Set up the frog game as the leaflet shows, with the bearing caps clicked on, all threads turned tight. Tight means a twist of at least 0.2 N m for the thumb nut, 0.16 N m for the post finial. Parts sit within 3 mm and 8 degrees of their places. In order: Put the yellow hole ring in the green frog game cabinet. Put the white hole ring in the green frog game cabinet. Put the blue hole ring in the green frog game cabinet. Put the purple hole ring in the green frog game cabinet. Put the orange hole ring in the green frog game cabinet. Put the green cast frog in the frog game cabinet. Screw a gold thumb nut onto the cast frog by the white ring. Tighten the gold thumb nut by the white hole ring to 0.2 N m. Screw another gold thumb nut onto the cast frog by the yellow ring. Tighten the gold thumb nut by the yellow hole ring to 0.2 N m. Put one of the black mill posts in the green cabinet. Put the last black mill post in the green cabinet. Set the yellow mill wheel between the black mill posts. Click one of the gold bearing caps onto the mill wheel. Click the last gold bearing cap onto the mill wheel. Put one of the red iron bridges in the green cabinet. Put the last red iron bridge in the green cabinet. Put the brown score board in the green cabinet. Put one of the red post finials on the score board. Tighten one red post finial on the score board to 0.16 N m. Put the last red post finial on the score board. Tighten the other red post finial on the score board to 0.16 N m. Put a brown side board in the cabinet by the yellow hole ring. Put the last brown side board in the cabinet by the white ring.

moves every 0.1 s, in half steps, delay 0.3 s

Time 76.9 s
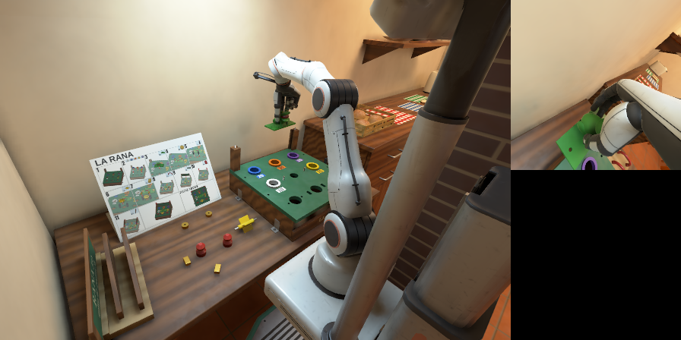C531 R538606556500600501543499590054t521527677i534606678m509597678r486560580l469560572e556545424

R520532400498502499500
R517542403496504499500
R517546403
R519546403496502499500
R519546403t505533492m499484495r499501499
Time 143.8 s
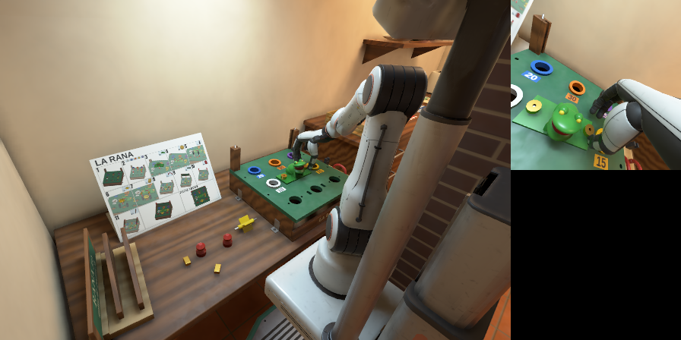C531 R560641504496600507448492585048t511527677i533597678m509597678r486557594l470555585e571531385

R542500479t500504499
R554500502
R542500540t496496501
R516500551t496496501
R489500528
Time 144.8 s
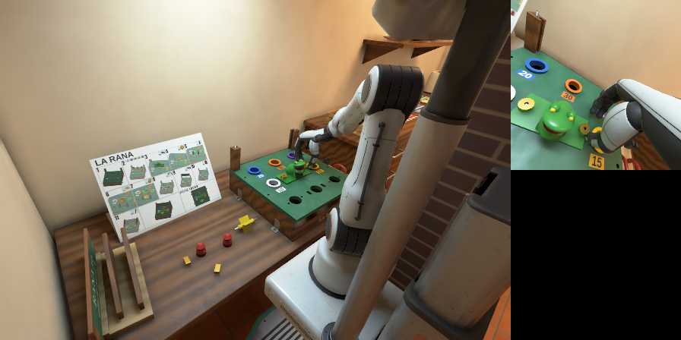C531 R563642507495600507448492585044t516532677i533597678m509597678r486557594l470555585e571531388

R477500487t512518498
R508498480t505515497
R540498479t500504499
R553498504t498499500
R542500542t496495501
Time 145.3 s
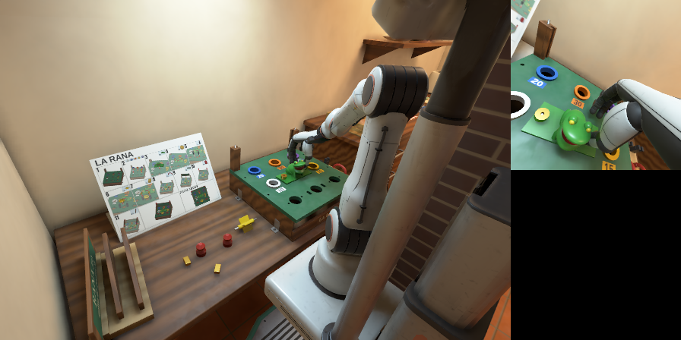C531 R555642502495600507448492585040t524536677i533597678m509597678r486557594l470555585e570531383

R518502551t496496501
R489500528t496499501
R471498498t498500500
R468498475
R465500472t506504500
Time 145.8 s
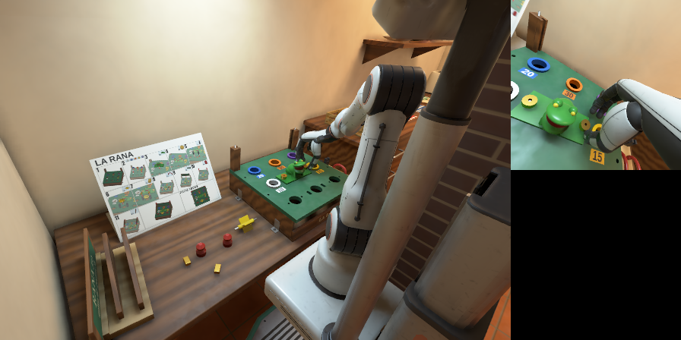C531 R565642507495600507448491585041t522535677i533597678m509597678r486557594l470555585e572531388

R459500485t511506500
R464500493t513512500
R479500487t510518498
R508498480t505515498
R542498479t500503499
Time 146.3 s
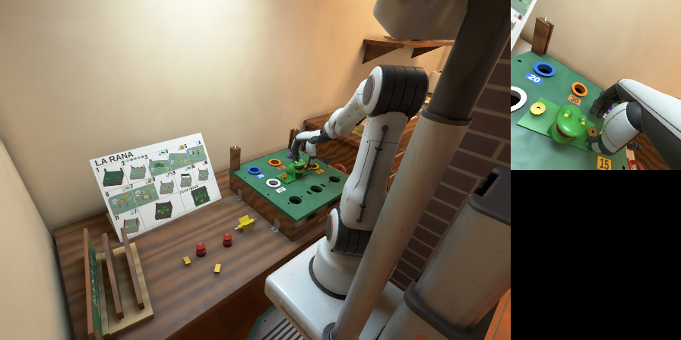C531 R557642503495600507448492585051t519525678i533597678m509597678r486557594l470555585e570531384

R553498504t498498500
R542500540t496495501
R516502551t496496501
R489500528
R472498496
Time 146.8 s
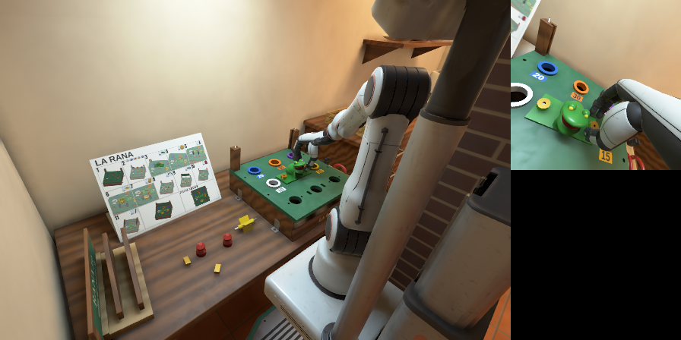C531 R562641501495600508448491585036t525540676i533597678m509597678r486557594l470555585e570531382

R468498474
R464500474
R460500488t510506500
R464500493t513512499
R476500484t512518498
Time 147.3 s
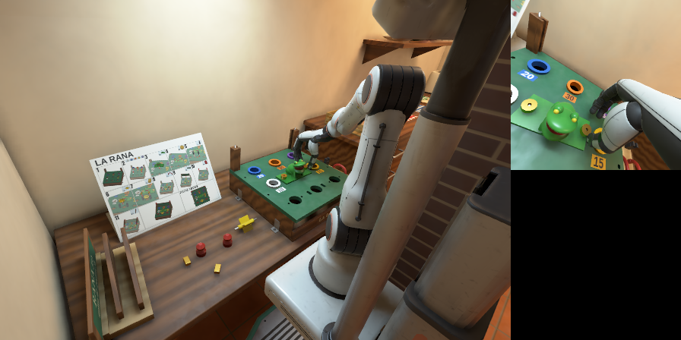C531 R562642506496600507448492585045t512531677i533597678m509597678r486557594l470555585e571531386

R506498479t506517497
R542498479t501505499
R554500502t499500500
R540500541t496495501
R524500551t495495501
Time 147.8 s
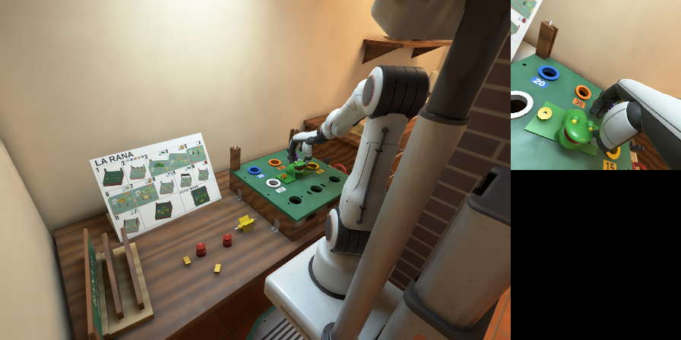C531 R556642501495600507448492585036t525540676i533597678m509597678r486557594l470555585e570531381

R510500530t495500500
R500500506
hold
hold
R486498498t501500500
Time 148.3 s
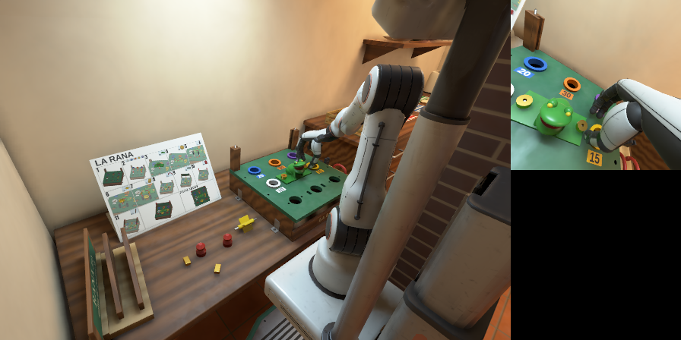C531 R566642508495600506448492585040t521536677i533597678m509597678r486557594l470555585e572531389

R474498496
R470498482
R469500472t505503500
R463500478t510505500
R459500492t514509500
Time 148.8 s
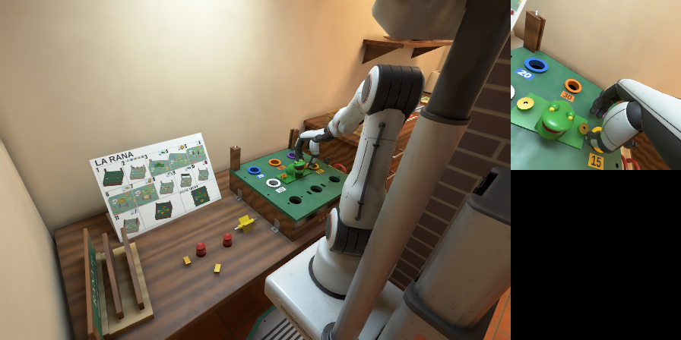C531 R563642508495600507448492585043t517533677i533597678m509597678r486557594l470555585e571531388

R469502491t513515499
R493500483t506517498
R528498477t500506499
R553498485t498500500
R550500522t496496501
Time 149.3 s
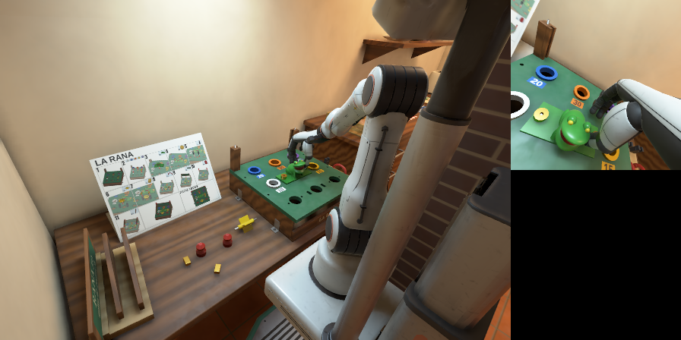C531 R555642503495600507448492585042t525534677i533597678m509597678r486557594l470555585e570531383

R530500553t497496501
R502502542t497498500
R479500513
R470498482
R467498471
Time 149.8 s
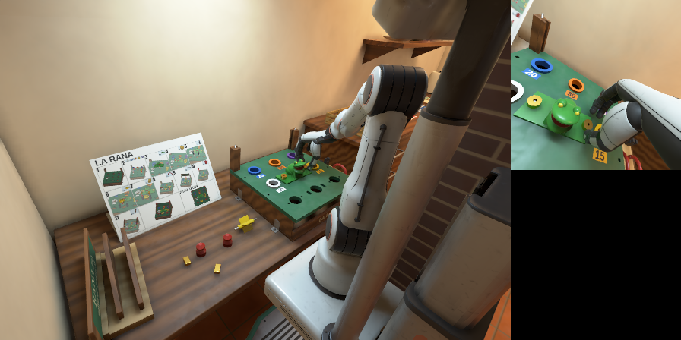C531 R565642505495600507448491585041t523535677i533597678m509597678r486557594l470555585e571531387

R460500479t509505500
R459500492t512510500
R469500491t513516499
R491500483t507518498
R526498477t502508498
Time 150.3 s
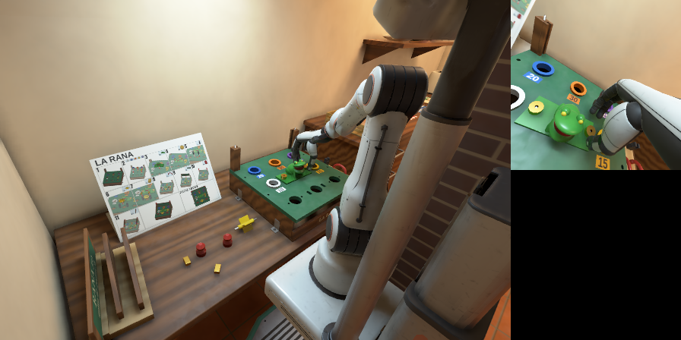C531 R559642504496600507448492585052t513524677i533597678m509597678r486557594l470555585e571531384

R552498487t498499500
R550498522t496495501
R530500551t496495501
R502502540t497498500
R479500513
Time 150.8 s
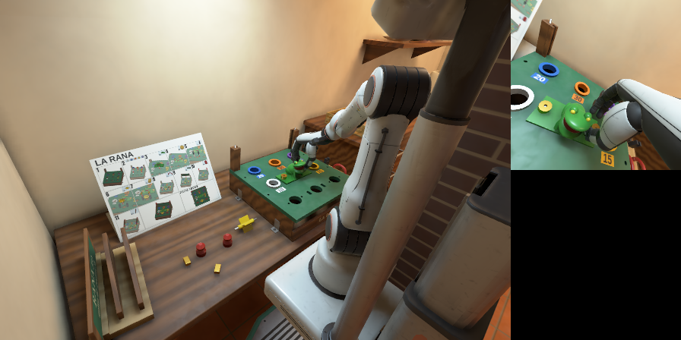C531 R561641500495600507448491585035t526541676i533597678m509597678r486557594l470555585e570531381

R469498484t500501500
R467498471
R461500478t508505500
R459500492t512509500
R469500491t514515499
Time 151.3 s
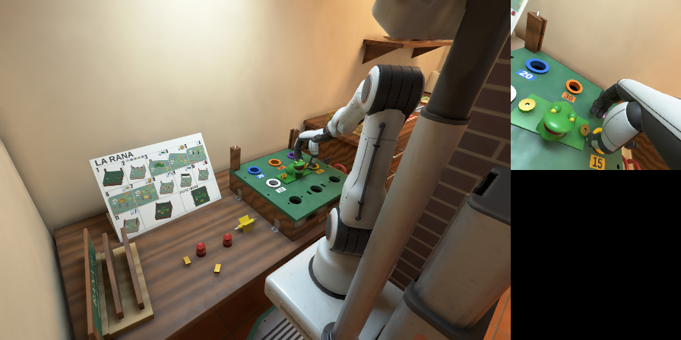C531 R562642507496600507448492585044t514532677i533597678m509597678r486557594l470555585e571531387

R489500482t508518498
R525498478t502510498
R553500485t498501500
R550500520t496496501
R530500551t496495501
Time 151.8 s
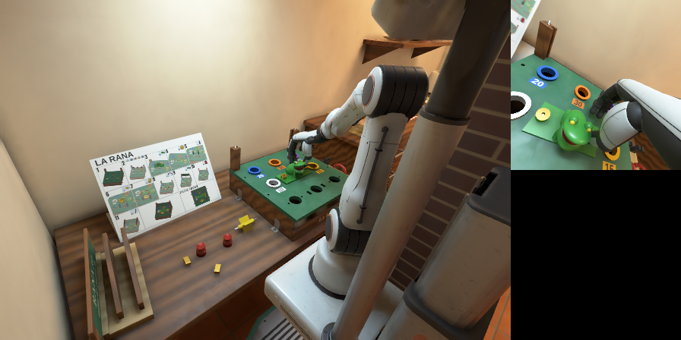C531 R555642502495600507448492585038t525538676i533597678m509597678r486557594l470555585e570531382

R504500543t497497500
R479500513
R469498484
R467498471t503503500
R461500478t508505500
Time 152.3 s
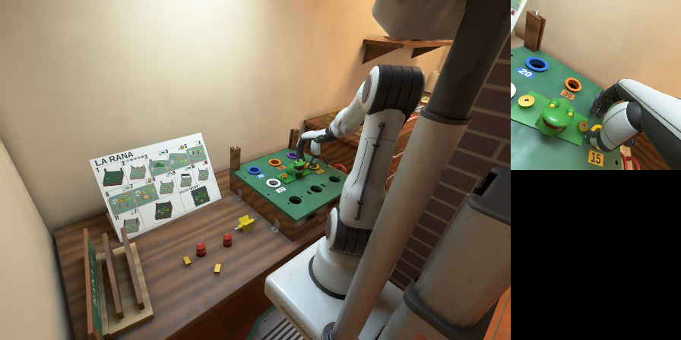C531 R565642507495600506448492585041t521535677i533597678m509597678r486557594l470555585e572531389

R459500492t511509500
R467500490t513515499
R489500482t508518498
R525498478t503510498
R553498485t499501500
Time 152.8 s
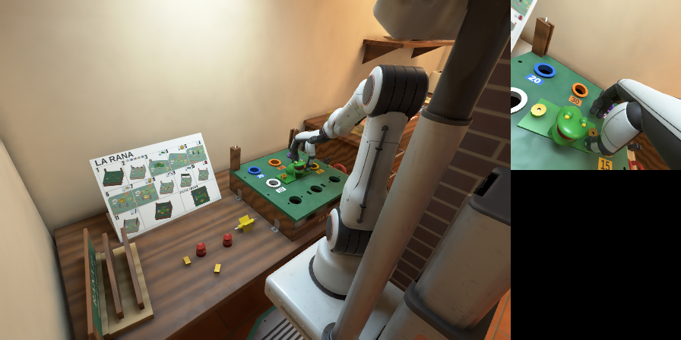C531 R557642503495600507448492585052t519524678i533597678m509597678r486557594l470555585e570531384

R550498522t496496501
R530500551t496495501
R504502543t496497500
R479500513
R469498484
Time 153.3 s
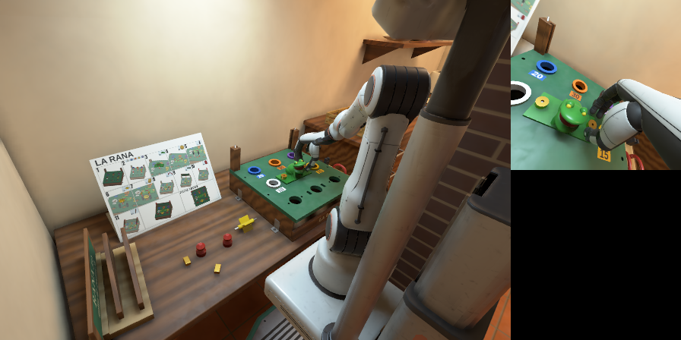C531 R563641502495600508448491585038t525538677i533597678m509597678r486557594l470555585e571531383

R467498471t503504500
R461500478t508505500
R459500492t512509500
R469500491t514515499
R489500482t508519498
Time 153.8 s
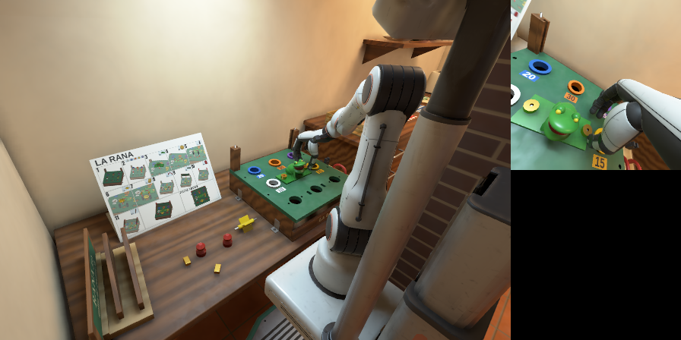C531 R561642505496600507448492585047t512529677i533597678m509597678r486557594l470555585e571531386

R525498478t503510498
R553500485t498500500
R550500522t496496501
R528500552t495494501
R502500542
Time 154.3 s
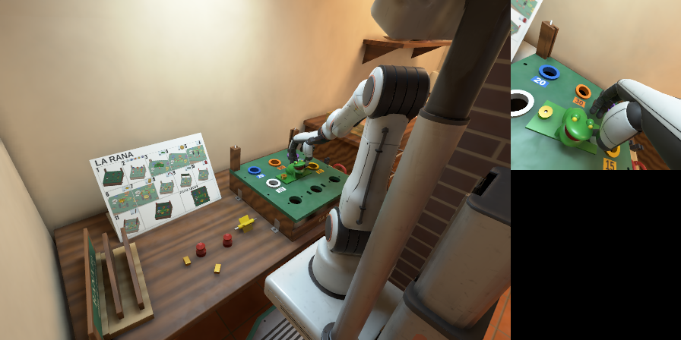C531 R558642501495600507448492585034t526541676i533597678m509597678r486557594l470555585e570531381

R479500513
R470498482
R467498471
R461500478t509505500
R459500492t512509500
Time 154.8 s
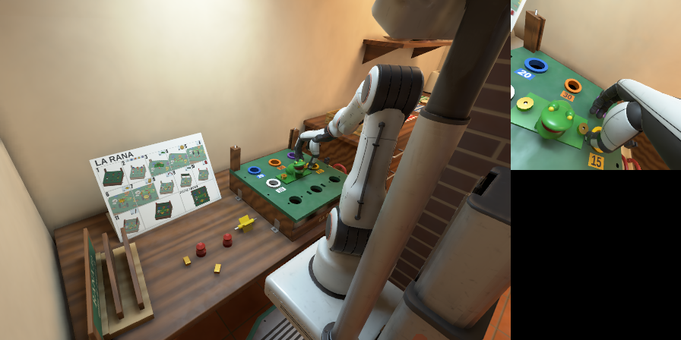C531 R563642508495600506448492585043t517533677i533597678m509597678r486557594l470555585e572531389

R469500491t514515499
R487498481t513520498
R523498478t505514497
R551500484t499501500
R550500522t496496501
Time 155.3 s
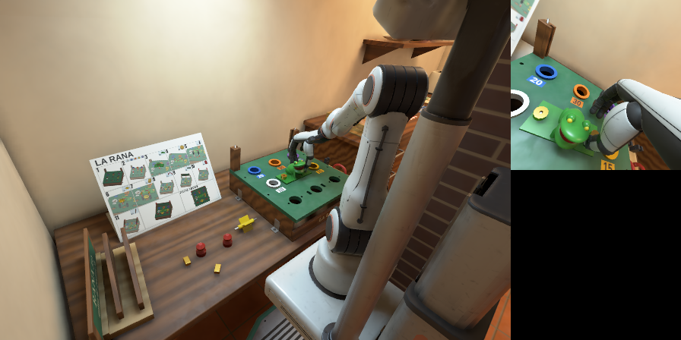C531 R556642503495600507448492585046t522530678i533597678m509597678r486557594l470555585e570531383

R530500551t495494501
R502500540t496498500
R479498513t497501500
R469498484t499501500
R466500473t503504500
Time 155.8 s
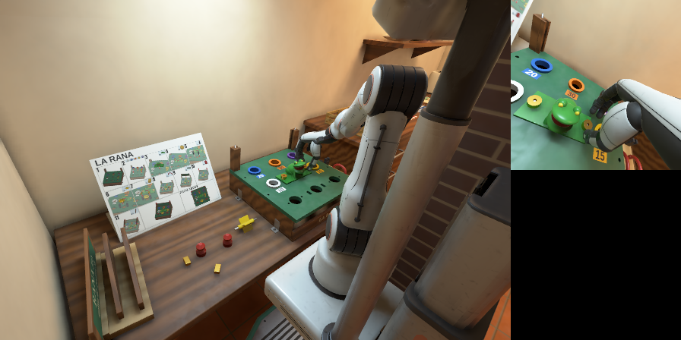C531 R565642505495600507448491585042t523534677i533597678m509597678r486557594l470555585e571531387

R460500479t508505500
R459500492t514506500
R465502483t520510500
R473502473t524515500
R478502475t528518500
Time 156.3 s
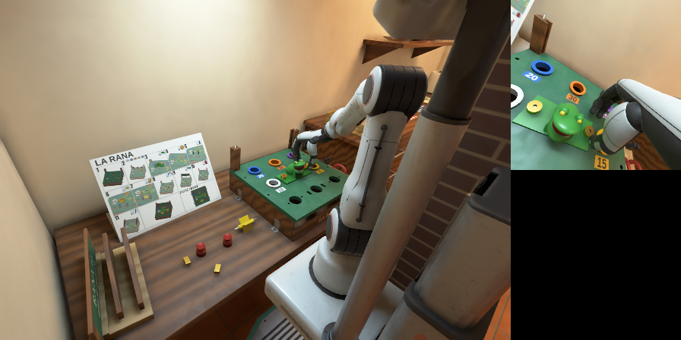C531 R560642505496600508448491585047t505529676i533597678m509597678r486557594l470555585e571531385

Rt518517498
Rt506503500
Rt504501500
R499498498t502500500
R524498491t501499500
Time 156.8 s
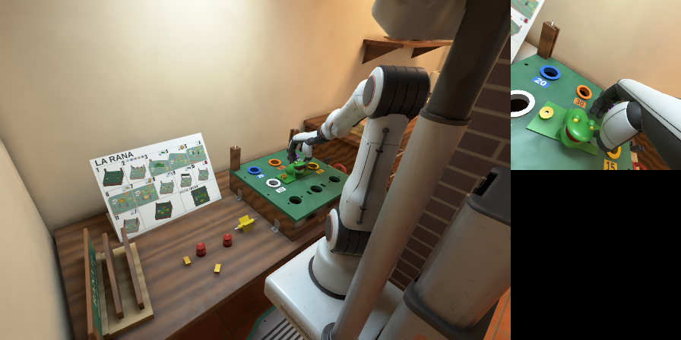C531 R555642501496600507447491585036t525540676i533597678m509597678r486557594l470555585e570531382

R549500490t500499500
R550500522t497497501
R530500551t495497501
R502500540t495498500
R479498513t496503499
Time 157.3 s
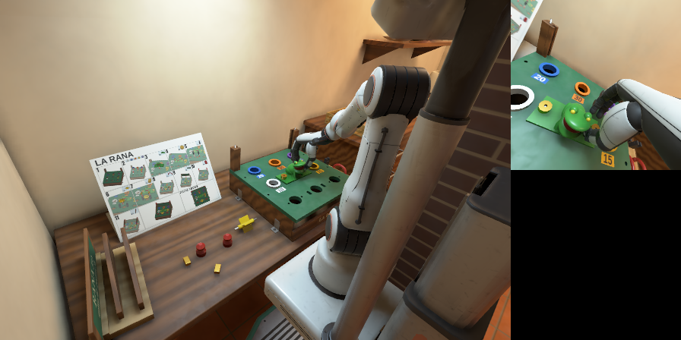C531 R561642500495600507448491585037t527539676i533597678m509597678r486557594l470555585e570531381

R469498486
R468498474t502506499
R462500480t507507500
R459498492t513508500
R465500485t519512500
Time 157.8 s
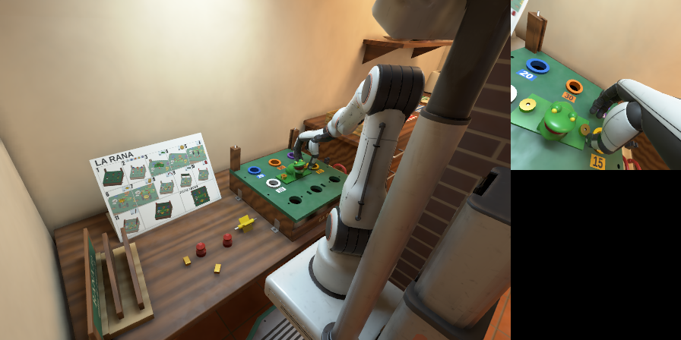C531 R562642506495600507448492585045t514531677i533597678m509597678r486557594l470555585e571531387

R477500472t524517500
R509500471t527521499
R546498487t512514498
R550500522t498498500
R532500552t492493501
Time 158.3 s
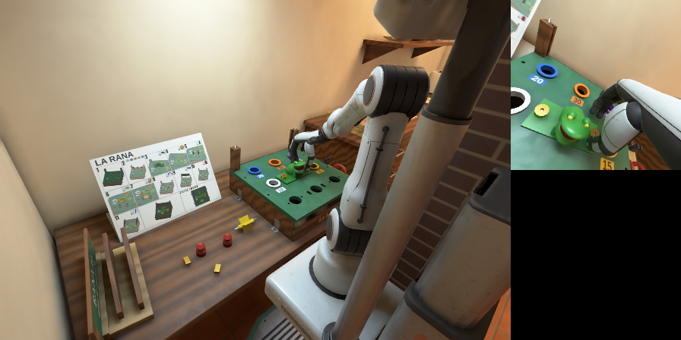C531 R556642502495600507447492585044t520532677i533597678m509597678r486557594l470555585e570531382

Rt489494501
R501500509t488503499
R493498483501494498500t495501500
R492498479501486498500t499501500
R493500483499480498500
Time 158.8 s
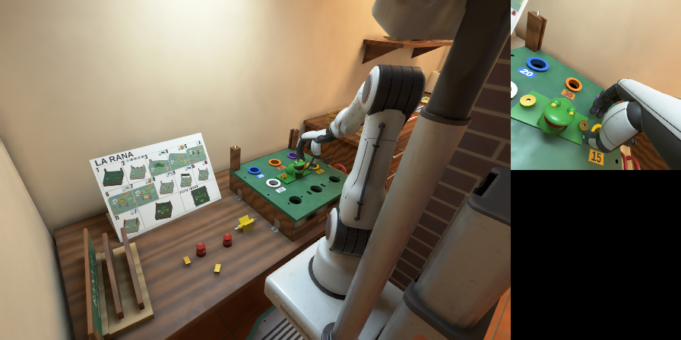C531 R565642507495600507448492585042t523534677i533597678m509597678r486557594l470555585e572531388

R495500488496474499500t502500500
R498500493494472498500
R498502493495472496500t501500500
R496500493495472496500
R498500493497472497500
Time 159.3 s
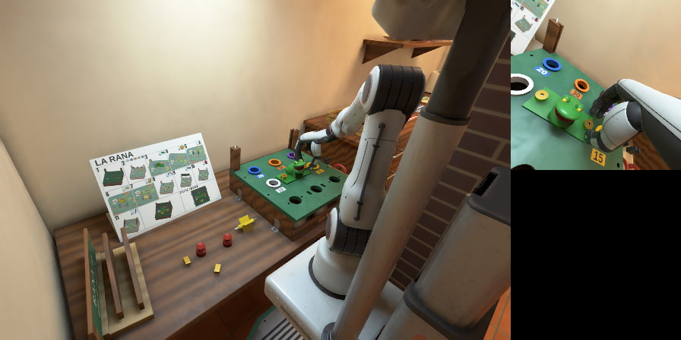C531 R564642502496600505436493577040t520536677i533597678m509597678r486557594l470555585e572531388

R498500493497472497500
R498502493497474497500
R497500495496480499500
R497500495498488499500
hold
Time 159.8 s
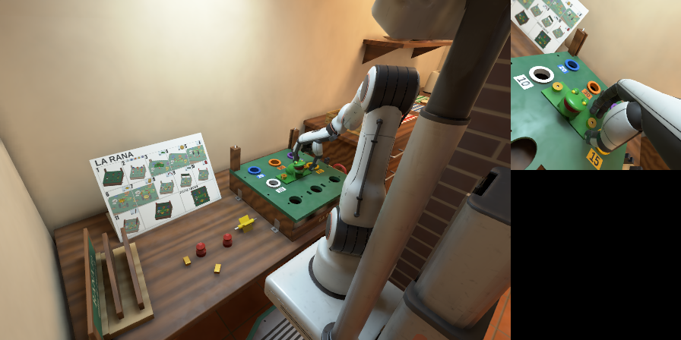C531 R563642500499600501418498557040t521536677i533597678m509597678r486557594l470555585e574533395

hold
hold
Rt500506500i500494500m500494500
hold
Ri500494500m500494500
Rt500505500i500494500m500494500
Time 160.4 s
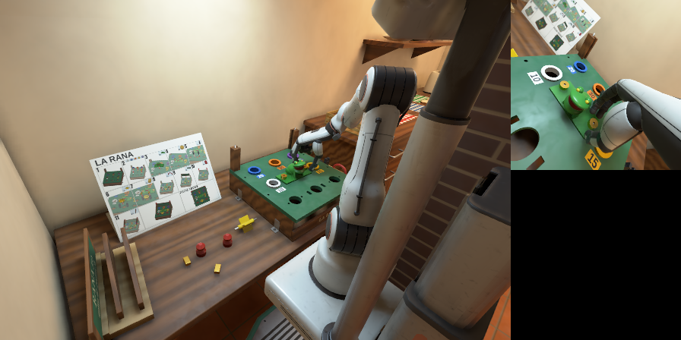C531 R563642500499600500412500548040t521536677i533597678m509597678r486557594l470555585e574533398

Rt500504500i500494500m500494500
Rt500504500i500494500m500494500
Rt500505500i500494500m500494500
Rt500500499i500494500m500499500
Ri500494500m500500499
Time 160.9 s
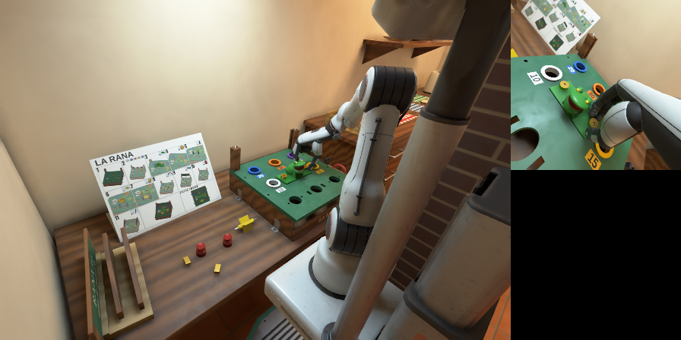C531 R563642500499600500412500548023t521544677i533588678m509587678r486557594l470555585e574533398

Rt500509497i500496498m500494497
Rt502525493i498490496m499486495r500500497l500501497
Rt503534489i497486494m499482493r500500496l501500496
Rt503532489r500500496l501501496
Rr500500496l501501496
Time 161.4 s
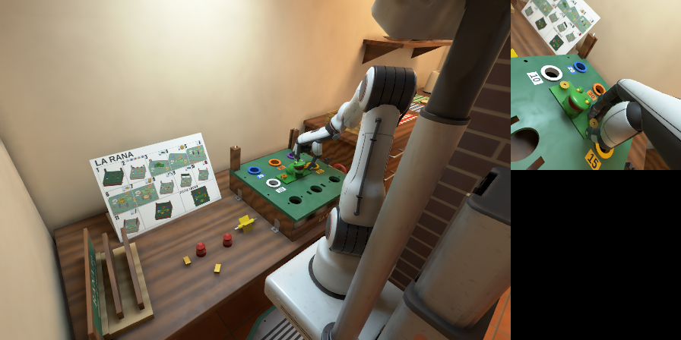C531 R563642500499600500412499548018t521544676i534581679m509586678r486557594l470555585e574533398

Rr500500496l501501496
Rr500501496
Rr500501496l500501497
R500498500500512500500r500501496l500501497
R500498500500534500500
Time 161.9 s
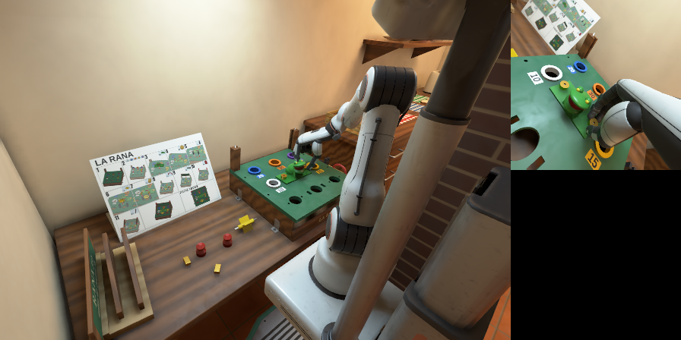C531 R563642500499600500412499548014t522547676i534580678m509584679r486557587l470557579e574533398

R500498500500550500500r499501497l500501497
R500498500500554500500
R500498500501556498500t506531489i497488495r499502498
R502498501501556498500
R502498501502552499500t510534488i497487495m498479490r500502498l500501499
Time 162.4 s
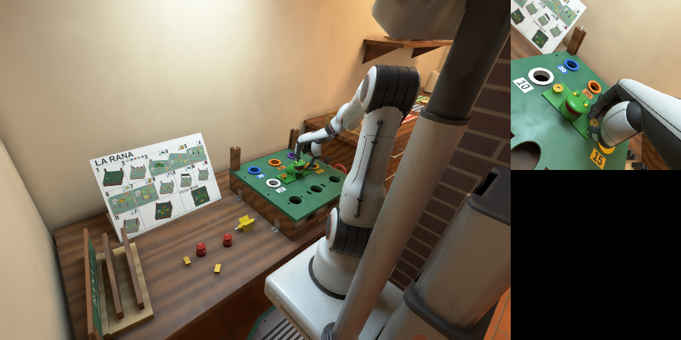C531 R563642499499600499425500566014t519547676i534579678m509585679r486558582l470558574e573532392

R502498499502546499500t513538485i496485494m498476488
R502498501501534498500t514542483i496483493m498474487
Rt515541483
R504498499501504498500t516542482
Rt517542482m496473486
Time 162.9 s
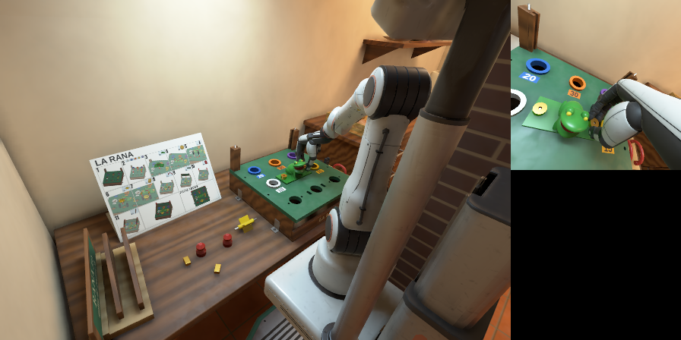C531 R562643499499600499465500594013t515548676i534579677m510587679r486560580l469560572e570531379

hold
Rt509522493i497492497m497486494
Rt499500500i500499500m500499500
Rt499499500i500501500m500501500
Rt500498500i500501500m501501500
Ri500502499m500501499
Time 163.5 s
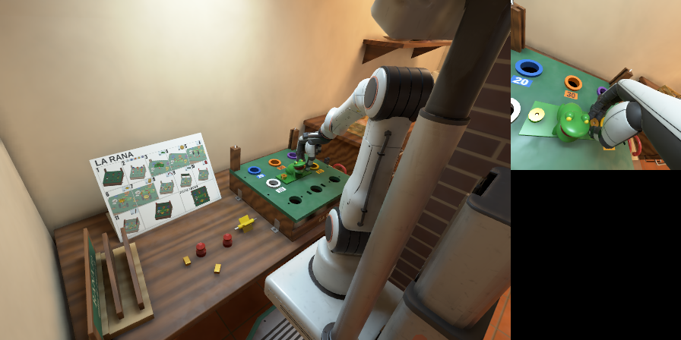C531 R562642499499600500472500596014t515547676i534579677m511587679r486561579l469560572e569531378

Rt501498499i500502499m500502499
Rt503493500i500511500m499507499r500500504l501498504
Rt505492501i500514500m498506499r500498505l500498504
Rt505495501i498513500m498503499r500497510l501497508
Ri498504500l500499504
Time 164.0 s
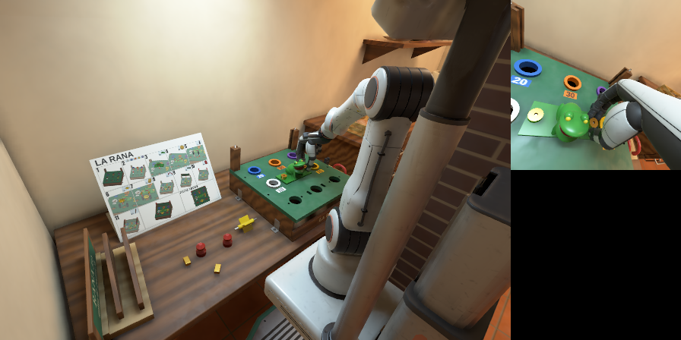C531 R563642500500600500472500596021t515544675i535583677m512590679r486561579l469560572e569531378

R498500499500490500500t502501500m499499500r500500505
R498500499500474500500i500498501r500500503l501500502
R500500500500460500500r500500503l501500502
R502498501499452502500t501500500r500500503l501500502
R502498501499448502500r500499502l500500502
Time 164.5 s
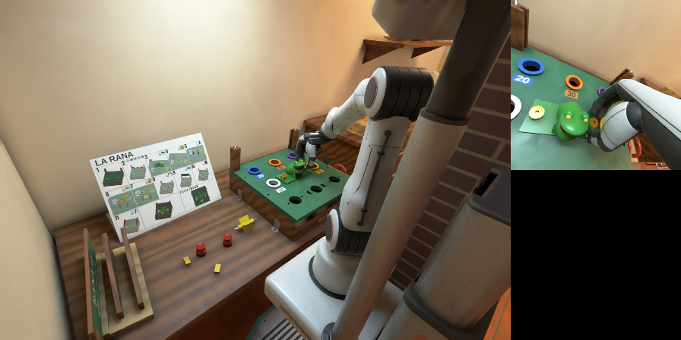C531 R563642499500600500467500594035t520538676i533595678m510595678r486558590l469557579e570531379

R500500500499444502500l500500502
R500500500498444501500
R502500501498446501500l501499501
R500500500499458502500l501499501
R501500498
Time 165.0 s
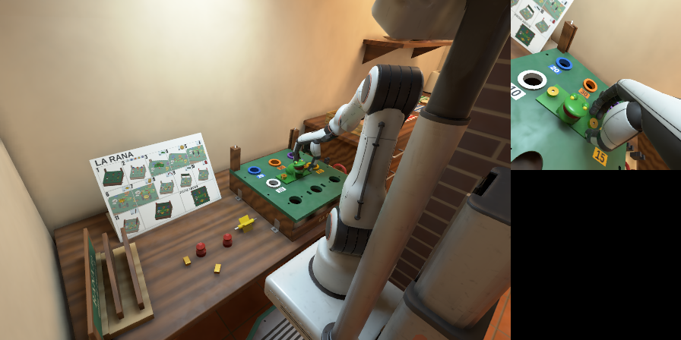C531 R563642500500600500426500568034t521539676i534594678m509594678r486557594l469557583e572531389

Rl500500501
R501500498498500499500
hold
hold
Rt500504500i500494500m500494500
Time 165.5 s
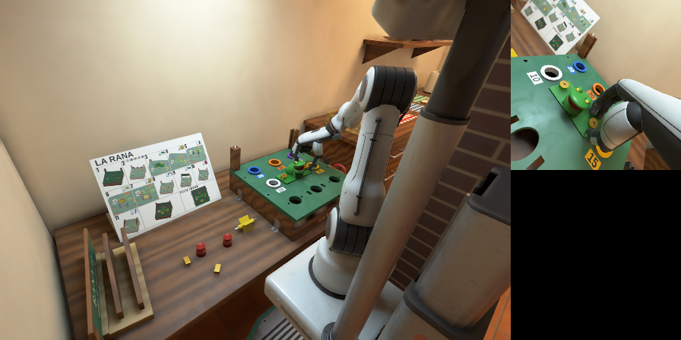C531 R563642500499600500412499548034t521539676i534594678m509594678r486557594l470556584e574533398

hold
Rt500504500i500494500m500494500
Rt500504500i500494500m500494500
Ri500494500m500494500
Rt500504500i500494499m500494499
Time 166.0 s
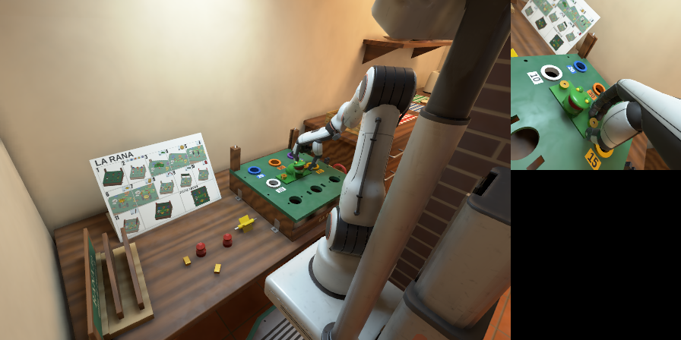C531 R563642500500600499412500548026t521542676i534589678m509589678r486557594l470556584e574533398

Rt500499500i500493499m500500499
Rt500507498i499495498m499495497
Rt502524492i498489496m499487494r500501497l501500497
R501498498t504538485i496483493m499480491r500500496
Rt505539484i496482492m499480491r500500496l501501496
Rt504531489i497485494m499484493r500500496l501501496
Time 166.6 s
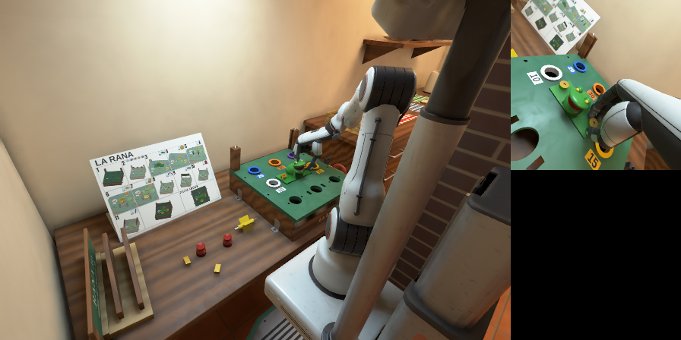C531 R563642500500600499412500548017t521545676i534582678m509585678r486557594l470556584e574533398

Rt504532488i497484494m498483492r500500496
Rt504536485i496483493m498481491r500501496l500501497
Rt505540483i495481492m498479490r500501496l500501497
Rr500501496l500501497
R500498500500504500500r500501496l500501497
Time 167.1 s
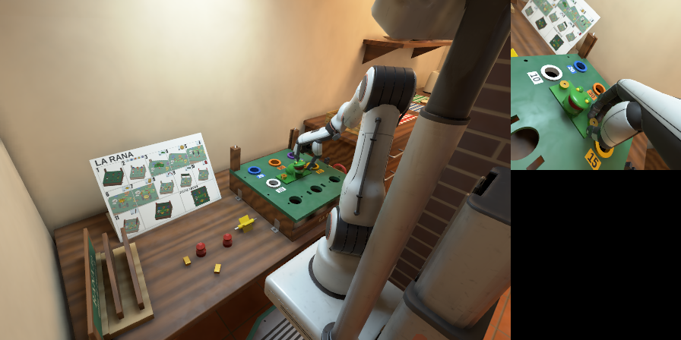C531 R563642500500600499412500548015t521547676i534581678m509584678r486557587l470557578e574533398

R500498500500524500500r499501497l500501497
R500498500500544500500
R500498500500554500500r499502498l500501498
R500498500502556499500t508537485i497483493m500480491
R500496500502556499500t508530489i498487495m501483493r500502498
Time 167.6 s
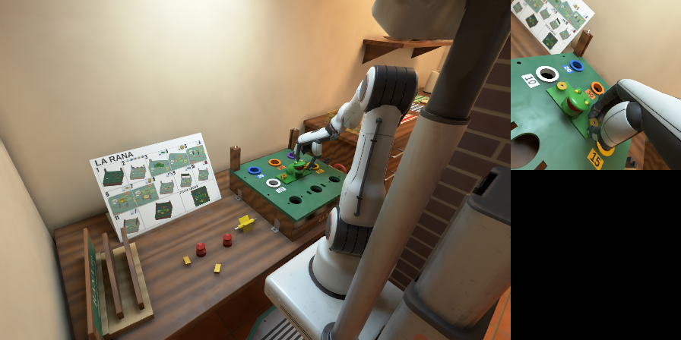C531 R563643499499600499419500558014t519547676i533581677m507584678r486558581l469559574e574533396

R502496501501554498500t511534487i497486495m500481491r500502499
R502498501501548498500t512537485i497485494m499477489
R502498501502542499500t514539484m498476488
R504498501502524499500m499475488
R504498501501508498500
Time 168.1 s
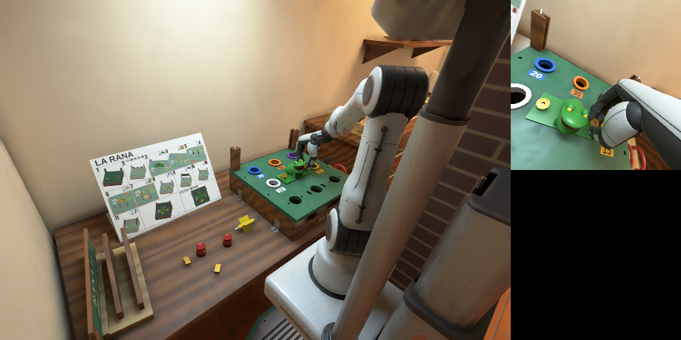C531 R562643499498600499458501591013t515548675i534578677m509586679r486561579l469560572e570531383

Rt517539483m500475487
hold
Rt513530490i497490496m499480491
Rt504510498i499496499m498493498
Rt499499500i499500500m499500500
